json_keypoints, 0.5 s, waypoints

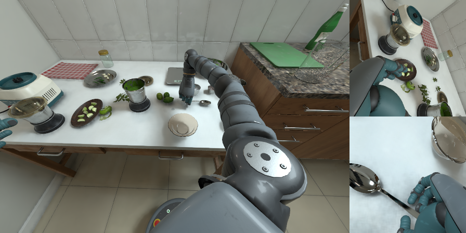R 425 -459 772, 16 -20 -97, -60 76 -26, 11, tips 17 28 107, 18 65 108, 6 44 75, -10 40 66, -21 39 60. L 441 99 1033, 40 -89 -23, -81 -46 36, 96, tips 15 12 123, 21 -106 124, 4 -106 125, -13 -107 122, -28 -104 102. Camera 111 -54 1212, 48 -45 -76, -68 -73 0
{"right": {"points": [405.4, -435.1, 888.1, 433.8, -471.2, 776.2, 415.3, -447.5, 768.1], "thumb": [17.2, 28.2, 106.6], "index": [17.6, 65.2, 107.9], "middle": [6.2, 43.5, 74.6], "ring": [-10.0, 40.3, 65.8], "little": [-21.3, 38.8, 59.6]}, "left": {"points": [393.0, 205.4, 1060.6, 393.7, 72.3, 1054.0, 487.9, 125.4, 1012.0], "thumb": [15.0, 12.0, 123.1], "index": [21.1, -105.6, 124.2], "middle": [3.9, -106.2, 125.3], "ring": [-12.6, -106.9, 121.5], "little": [-28.2, -104.4, 102.2]}}

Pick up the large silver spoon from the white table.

{"right": {"points": [404.1, -434.5, 876.9, 432.3, -470.5, 764.9, 413.7, -446.8, 756.9], "thumb": [17.1, 28.8, 106.1], "index": [16.8, 65.7, 107.5], "middle": [6.1, 43.5, 75.1], "ring": [-10.0, 40.4, 66.6], "little": [-21.0, 38.8, 60.2]}, "left": {"points": [393.1, 205.6, 1060.4, 393.9, 72.4, 1053.9, 488.1, 125.6, 1012.0]}}
